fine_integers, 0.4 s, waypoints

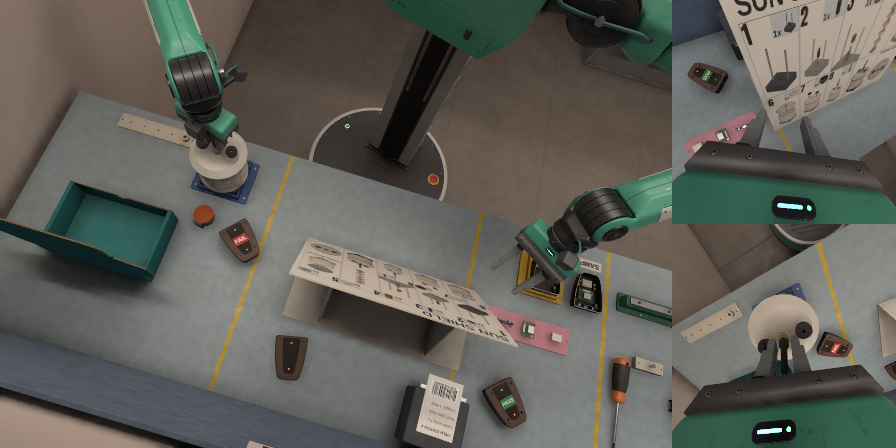R 551 -254 178, 0 1 -100, -2 100 1, 20. L 465 398 202, 54 -19 -82, -32 -95 1, 50. Base. Camera 849 134 1030, -32 -9 -94, -54 84 11
55107,-25382,17845,314,-31383,-168,2042,46499,39767,20239,28656,-4634,8914,5046,0,0,0

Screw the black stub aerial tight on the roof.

55112,-25346,17767,-7506,-30428,-124,42,46491,39776,20240,28651,-4631,8915,5046,-6,-11,4
